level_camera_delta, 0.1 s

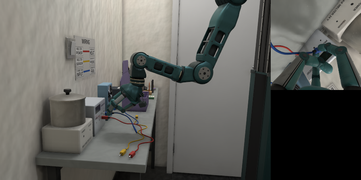R -97 245 885, -70 70 -10, -70 -71 -9, 21, tips 0 29 104, 13 7 149, -11 6 148. Base. Camera 1130, 0 17 99, 100 -1 0

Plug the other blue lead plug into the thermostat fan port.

R505504555500516500485t500500500i485491490m514492491 B500500500
